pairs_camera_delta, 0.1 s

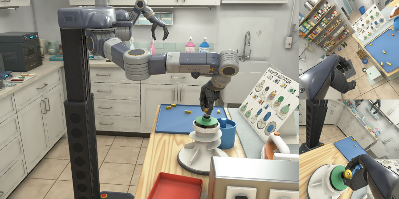R 225 38 1082, 0 94 34, -17 -33 93, 23, tips 15 28 124, 24 64 126, 6 66 125, -10 43 56, -22 42 51. L 62 -389 1756, 0 94 34, -99 -3 10, 40, tips 15 -19 124, 21 -74 125, 4 -75 125, -12 -75 122, -27 -77 109. Base. Camera 635, 0 -94 -34

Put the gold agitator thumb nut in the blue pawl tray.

R: position x=+1 y=-6 z=-2 rotation rx=-0.1 ry=+0.1 rz=+0.0 grip=-15 thumb thumb_x=+0 thumb_y=+11 thumb_z=-3 index index_x=-1 index_y=-7 index_z=-2 middle middle_x=+0 middle_y=-5 middle_z=-1 ring ring_x=+0 ring_y=+0 ring_z=+0 little little_x=+0 little_y=+0 little_z=+0 | L: position x=+0 y=+0 z=+0 rotation rx=+0.0 ry=+0.0 rz=+0.1 grip=+1 thumb thumb_x=+0 thumb_y=+0 thumb_z=+0 index index_x=+0 index_y=+1 index_z=+0 middle middle_x=+0 middle_y=-1 middle_z=+0 ring ring_x=+0 ring_y=+0 ring_z=+0 little little_x=+0 little_y=+0 little_z=+0
